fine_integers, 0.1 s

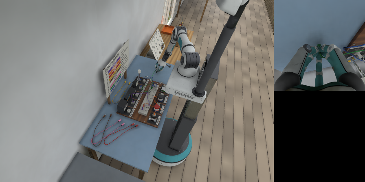R 369 -443 847, 28 22 -93, 75 55 36, 2, tips 0 -8 144, 9 -2 144, 6 7 145, -6 7 145, -8 -2 144. Base. Camera 84 1070 2196, 22 -62 -76, -93 -38 4
36944,-44319,84671,13254,26274,4872,158,0,-781,14407,871,-248,14411,629,687,14484,-635,672,14452,-849,-243,14428,0,0,0

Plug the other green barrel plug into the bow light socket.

36989,-44316,84764,13250,26269,4867,650,0,619,13453,-1221,433,12809,-839,-1149,12831,828,-1076,12810,1351,457,12827,1,2,1
